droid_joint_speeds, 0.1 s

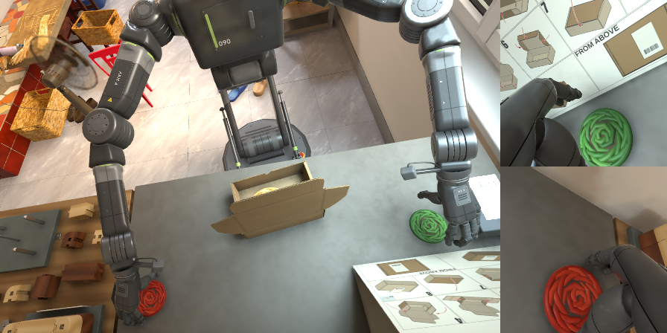R joints 75 36 -88 36 65 -42 40, 683 -449 18, -1 0 -100, 90 -44 0, 96, tips 15 -16 121, 21 109 123, 4 110 123, -13 111 120, -29 109 99. L joints 92 39 -118 54 89 -32 28, 680 364 63, 0 0 -100, -100 -6 0, 96, tips 15 20 119, 21 -109 123, 4 -114 121, -13 -114 117, -29 -112 97. Torso joints 270. Base. Camera 798 -28 802, -49 -5 -87, 21 96 -17

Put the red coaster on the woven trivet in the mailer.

[0.00, 0.00, 0.00, -0.01, 0.00, 0.00, -0.01, 0.00, 0.000, 0.000, 0.000, 0.000, 0.000, 0.000, 0.000, 0.000, 0.000, 0.000, 0.000, 0.000, 0.000, 0.000, 0.000, 0.00, 0.00, 0.00, 0.00, 0.00, 0.00, 0.00, 0.00, 0.000, 0.000, 0.000, 0.000, 0.000, 0.000, 0.000, 0.000, 0.000, 0.000, 0.000, 0.000, 0.000, 0.000, 0.000, 0.000, 0.000, 0.000, 0.00]
